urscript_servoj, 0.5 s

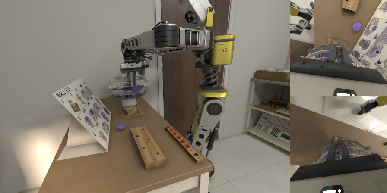R joints 87 1 -85 77 85 -94 10, 437 67 219, 1 -1 -100, -91 41 -1, 16. L joints 91 66 -91 109 91 -90 -12, 413 304 219, 0 -1 -100, 82 57 -1, 16. Torso joints 471. Base. Camera 101 1026 371, 30 -91 -28, -95 -30 -6
servoj([1.5108, 0.0126, -1.4839, 1.3486, 1.4850, -1.6462, 0.1814]) # right
rq_move(217) # right
servoj([1.5967, 1.1575, -1.5914, 1.9032, 1.5935, -1.5631, -0.2160]) # left
rq_move(218) # left
set_torso([0.471])
set_base([0.000, 0.000, 0.0000])

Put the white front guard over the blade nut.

servoj([1.4976, 0.0108, -1.5226, 1.3482, 1.4824, -1.6048, 0.1998]) # right
rq_move(255) # right
servoj([1.5652, 1.1532, -1.6070, 1.8930, 1.5597, -1.5256, -0.2409]) # left
rq_move(255) # left
set_base([0.000, 0.000, -0.0003])
